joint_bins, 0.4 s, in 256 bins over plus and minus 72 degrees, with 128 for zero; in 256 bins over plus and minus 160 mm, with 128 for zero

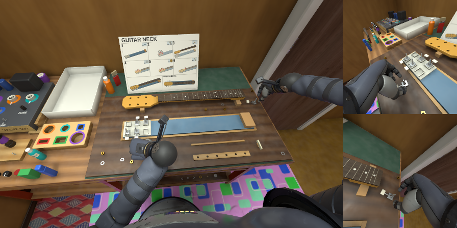R joints 84 70 -116 76 62 -30 53, 569 -553 918, 0 0 -100, 92 -39 0, 16, tips 15 25 124, 15 69 126, 7 43 74, -10 40 66, -22 39 59. L joints 3 -1 -50 115 -46 -114 111, 396 57 915, 39 -11 -92, -28 -96 0, 17, tips 15 -25 125, 15 -69 125, 7 -44 74, -10 -40 66, -21 -38 59. Torso joints 789. Base. Head -9 54. Camera 122 -12 1492, 58 -9 -81, -16 -99 0

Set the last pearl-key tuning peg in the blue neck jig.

120 122 128 120 127 136 130 38 128 129 128 128 126 128 128 128 128 128 128 128 128 128 128 125 130 130 121 130 137 134 39 128 126 128 128 129 128 128 128 128 128 128 128 128 128 128 128 128 128 128 128 128
